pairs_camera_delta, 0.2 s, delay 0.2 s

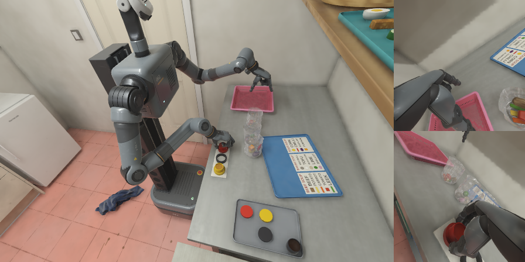R 142 79 970, 13 71 69, 98 -21 3, 46, tips 16 15 124, 26 78 125, 6 78 124, -13 40 67. L 382 -248 1046, 13 71 69, -99 4 15, 69, tips 17 13 122, 29 -101 125, 6 -44 75, -13 -40 66. Base. Camera 780, -13 -71 -69

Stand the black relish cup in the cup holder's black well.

R: position x=+0 y=-17 z=-37 rotation rx=-0.3 ry=+0.8 rz=+0.7 grip=+1 thumb thumb_x=+0 thumb_y=+0 thumb_z=+0 index index_x=+0 index_y=+0 index_z=+0 middle middle_x=+0 middle_y=+0 middle_z=+0 ring ring_x=+0 ring_y=+0 ring_z=+0 | L: position x=+0 y=+0 z=+0 grip=+1 thumb thumb_x=+0 thumb_y=+0 thumb_z=+0 index index_x=+0 index_y=-4 index_z=-1 middle middle_x=+0 middle_y=+0 middle_z=+0 ring ring_x=+0 ring_y=+0 ring_z=+0
